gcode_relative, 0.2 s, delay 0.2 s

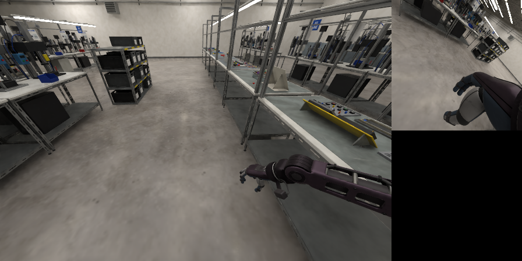R 370 -306 123, 0 0 -100, 87 49 0, 42, tips 13 12 105, 20 67 105, 5 67 105, -8 34 55, -18 33 50. Base. Head -14 35. Camera 136 -25 599, 79 -20 -58, -25 -97 0

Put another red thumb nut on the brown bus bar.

G91 G1 X0.0 Y0.3 Z0.1 A0.0 B0.0 C0.0 S42.6
M100 (base) 38.4 -0.9 -2.5
